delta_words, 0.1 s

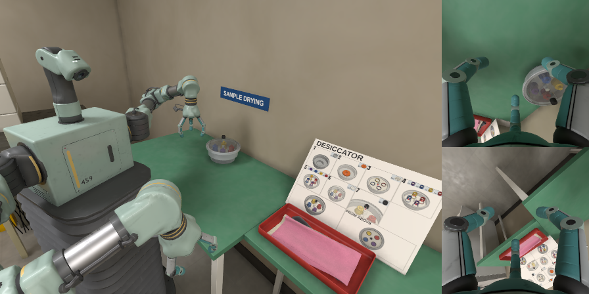R -60 480 379, 18 92 35, 44 -39 81, 80, tips 0 -48 147, 41 24 147, -42 24 147. L -139 427 1044, 0 100 0, -18 0 98, 99, tips 0 58 146, 50 -29 147, -50 -29 147. Base. Camera 616, 1 44 90, 100 -3 0

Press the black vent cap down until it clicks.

done
